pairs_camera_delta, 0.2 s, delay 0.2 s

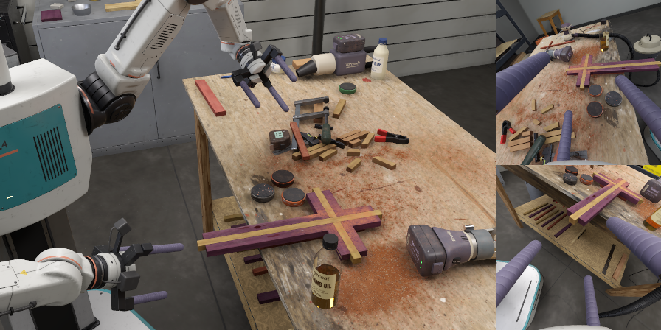R -187 213 1107, 63 5 77, 63 -61 -48, 116. L 82 -180 1365, 47 74 -48, -88 32 -36, 116. Camera 860, -1 -83 -56

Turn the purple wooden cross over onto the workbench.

R: position x=+21 y=+10 z=+29 rotation rx=-2.1 ry=+3.0 rz=-11.4 | L: position x=+0 y=+0 z=+0 rotation rx=+0.0 ry=+0.1 rz=-0.1
